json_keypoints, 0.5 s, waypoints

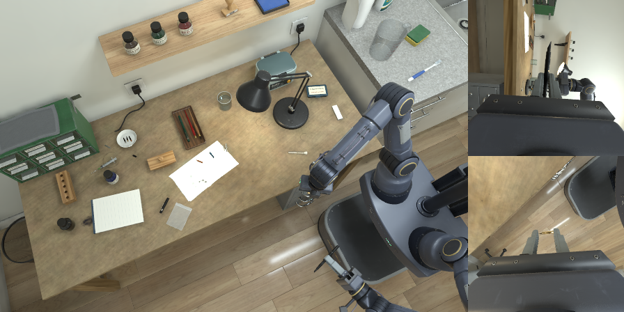R 428 -220 157, 1 0 -100, -85 53 -1, 31. L 486 23 154, 34 -94 0, 0 0 100, 9. Base. Camera 817 15 1416, -13 -36 -92, -92 39 -2
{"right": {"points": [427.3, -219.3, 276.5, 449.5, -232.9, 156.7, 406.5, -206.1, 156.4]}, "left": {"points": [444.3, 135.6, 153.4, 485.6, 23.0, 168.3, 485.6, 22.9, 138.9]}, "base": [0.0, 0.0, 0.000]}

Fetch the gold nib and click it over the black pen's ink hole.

{"right": {"points": [427.9, -219.5, 402.3, 449.1, -232.5, 282.4, 408.0, -206.9, 282.1]}, "left": {"points": [443.9, 135.6, 278.2, 485.2, 22.9, 288.5, 485.2, 22.9, 268.5]}, "base": [0.1, 0.0, 0.000]}
